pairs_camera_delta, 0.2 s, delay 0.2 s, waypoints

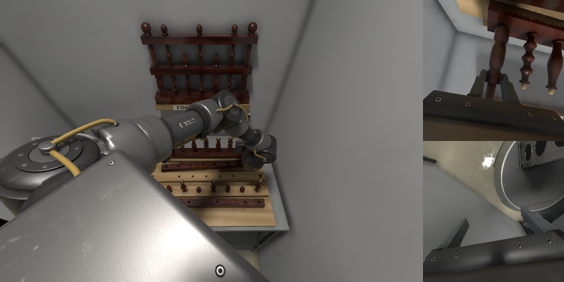R 206 863 565, -1 63 78, -77 -50 40, 110. L 167 -6 874, 0 -36 93, -100 0 0, 31. Base. Head 39 50. Camera 1610, 0 -64 -76

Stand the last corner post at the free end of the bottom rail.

R: position x=+0 y=+0 z=+0 | L: position x=+0 y=+11 z=+13 rotation rx=-0.2 ry=-0.1 rz=+0.1 grip=-31 | base forward=+1 left=+0 turn_left=+0.0 | head pan=-1.0 tilt=-0.1
